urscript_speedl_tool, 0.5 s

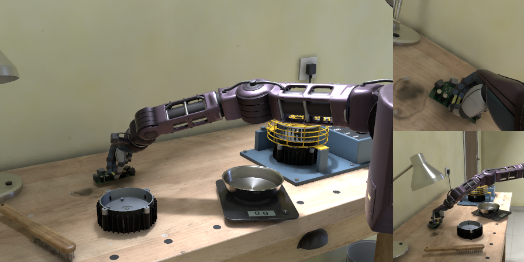R -216 519 1198, -25 97 -5, -49 -9 87, 15, tips 13 24 104, 20 51 106, 5 51 105, -8 33 50, -18 33 45. Camera 549, 0 32 95, 100 0 0

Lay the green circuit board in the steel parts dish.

speedl(in_tool([-0.039, -0.062, -0.148, 0.07, 0.03, -0.27]), a=5)
rq_move(254)
set_thumb([0.001, 0.006, -0.002])
set_index([0.001, -0.004, -0.002])
set_middle([-0.001, -0.003, -0.001])
set_ring([0.000, 0.002, -0.004])
set_little([-0.001, 0.002, -0.002])
